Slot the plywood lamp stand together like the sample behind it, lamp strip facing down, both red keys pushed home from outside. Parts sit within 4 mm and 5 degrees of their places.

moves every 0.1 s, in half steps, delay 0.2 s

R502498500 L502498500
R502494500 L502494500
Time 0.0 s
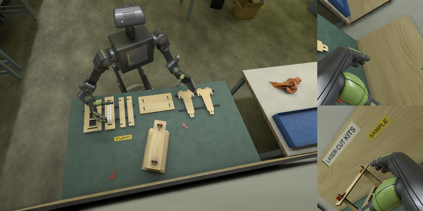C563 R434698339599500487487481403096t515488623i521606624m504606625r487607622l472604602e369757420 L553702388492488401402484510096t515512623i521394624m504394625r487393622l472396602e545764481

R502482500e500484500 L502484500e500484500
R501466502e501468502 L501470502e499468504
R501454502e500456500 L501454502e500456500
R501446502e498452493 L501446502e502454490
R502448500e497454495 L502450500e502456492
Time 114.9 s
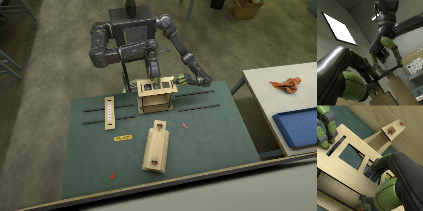C563 R503699396498600496520497402033t515522624i524570625m506569625r490543556l478542551e427648395 L535700397411543484542590507003t515463624i524445625m506444625r490460562l479461556e565719469

R498500501t502525493i498489498m500486495 L498500501
R498504501 L498504501t503475489r500499497l500500498
R497510503 L498510501
R497516503m499487495 L498518500
R498524501t502523494i499490498 L496528499r499499499l500499499
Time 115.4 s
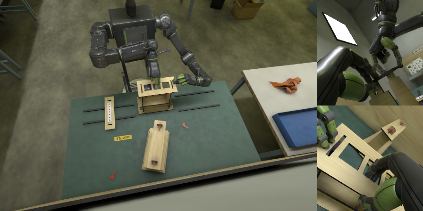C563 R503700396499600496520496402032t515522624i523570625m507569625r490543556l478542551e427649395 L535700397411543483542590507003t515462624i524445626m506444625r490460558l479461553e565720469

R496530501t501522494m499488496 L496534499
R496532501i499491498 L496538501
R496534501t501521495m500489496 L496538501r500499499l500499499
R496538501t501520495 L496540501e497502503
R496542501i500492498 L494546500
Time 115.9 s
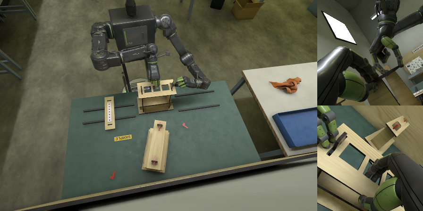C563 R503709397499600496520496402033t516522624i523570626m506569625r490543556l478542551e428654394 L535709396411542483542591507003t515462624i524445626m506444625r490459557l478459552e563722470

R496548501t500520495e501524496 L495554503501500496500
R496552501e504522499 L493558502
R496552501 L494558500
R495552503 L494560500
R498550501 L494556500
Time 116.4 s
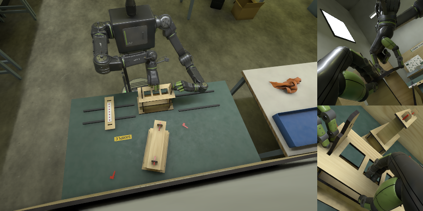C563 R503721396498600496520496402033t516522624i524570625m507569625r490543556l478542551e428659394 L535721396411543483542590507003t515462624i524445626m506444625r490458556l478459551e562723470

R496550501 L493556502
R498542501 L494550500
R498534501 L493542502
R497528503 L493534502
R497524503t500521494 L493530502
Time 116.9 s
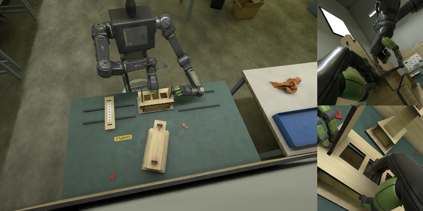C563 R502734396498600495520496402033t516522624i524570625m507569625r490543556l478542551e429667393 L535735396411542483542591507003t515462624i524445626m506444625r490458556l478459551e559725468

R497518503e500506500 L493524502
R497514503 L493520502
R497510503t501522494i499490498m499488496 L493516502
R497508503t501523494 L494512500
L496506501
